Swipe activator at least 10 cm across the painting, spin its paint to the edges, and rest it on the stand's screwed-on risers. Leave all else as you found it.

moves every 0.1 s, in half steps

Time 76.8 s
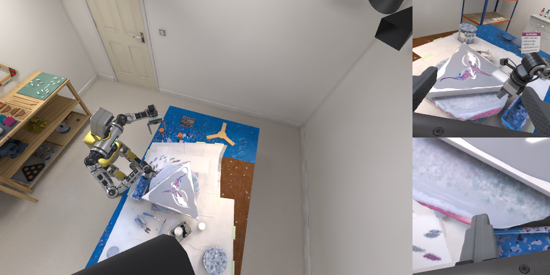C556 R415893400523597499486502401000e350861356 L425818471535529411407499463110e391861559

R505584269483512501500
R555570280483510492500
R597538314481508479500
R617516357481504471500
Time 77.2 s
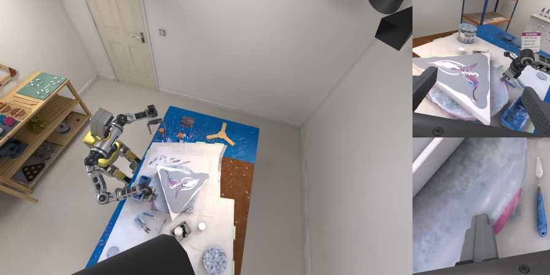C556 R425907354528595485478491403000e339862348 L425818471535529411407499463110e391861559

R617506401483500465500
R605506440487498466500
R591506464491496472500
R573506480492496476500
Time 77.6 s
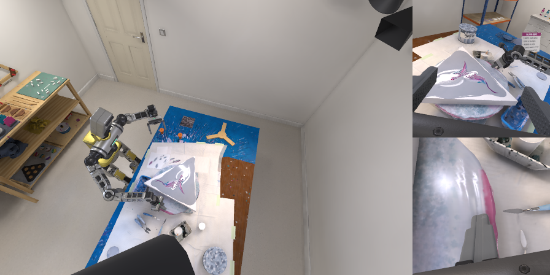C556 R448906338551583477477488404000e348862354 L425818471535529411407499463110e391861559

R556506490495498482500
R541508497497500489500
R528508499497500492500
R517508502
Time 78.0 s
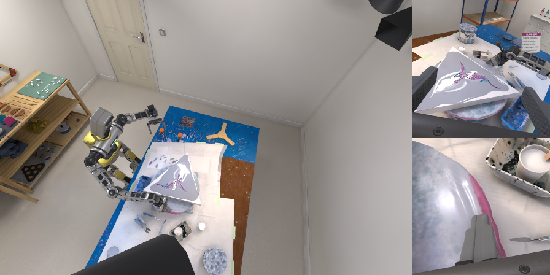C556 R457906336560576475476487404000e353863359 L425818471535529411407499463110e391861559

R509508503
hold
hold
hold
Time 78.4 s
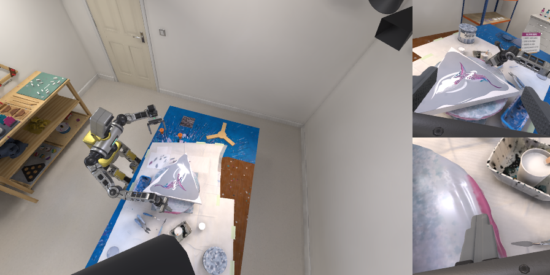C556 R458906336561575475476487404000e353863360 L425818471535529411407499463110e391861559

R496494519502502507500
R489482539503502514500
R485484568505502524500
R480498577505504530500
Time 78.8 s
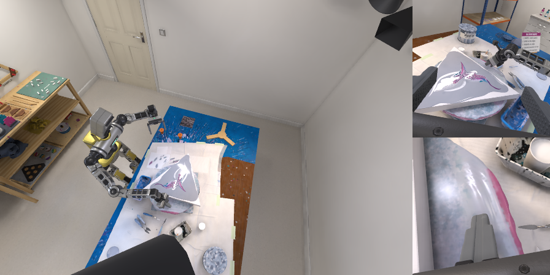C556 R455904346550583476476486404000e355860360 L425818471535529411407499463110e391861559

R488514554504504520500
R495526523 L500500500
R499520504
R493510504502500504500
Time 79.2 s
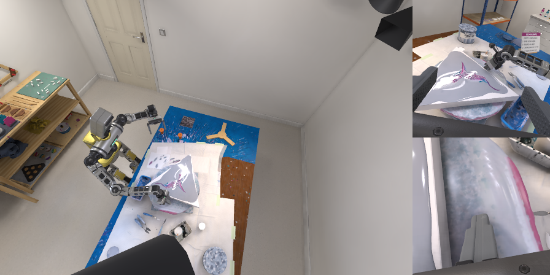C556 R454906350544586476475486404000e357861363 L425818471535529411407499463110e391861559

R454512520506502517500
R408514551514502532500
R373516625524496547500
R377518702531488548500
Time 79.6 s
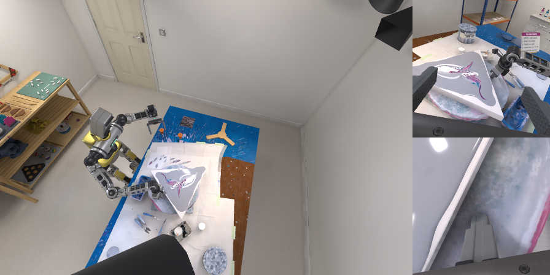C556 R433907368521597487479491403000e352861358 L425818471535529411407499463110e391861559

R474514766535480519500
R578506792535476486500
R639468750527482465500
R651426690520490455500
